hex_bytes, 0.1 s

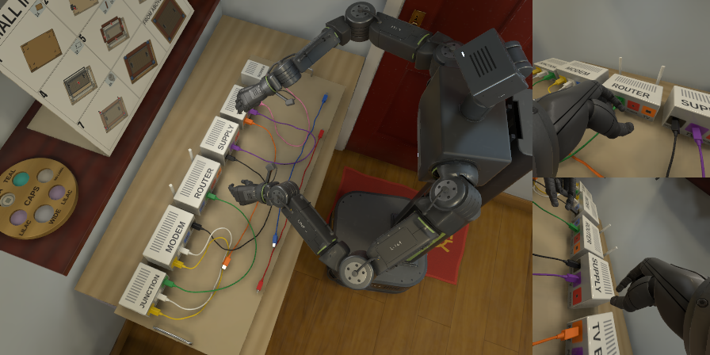R -40 1226 798, -36 93 8, -82 -27 -51, 4, tips 13 28 105, 13 51 105, 6 37 62, -8 34 55, -18 33 50. L -54 1279 557, -27 73 63, 93 1 38, 13, tips 13 -21 105, 13 -57 105, 5 -36 62, -8 -34 55, -18 -33 50. Base. Camera 1397, 3 91 41, 100 -3 0

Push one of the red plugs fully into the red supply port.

7DB7BD7F7800800800F508008008008008008008008008008008008008008008008588F083B75A8078A4D77800800800800800800800800800800800800800800800800800800
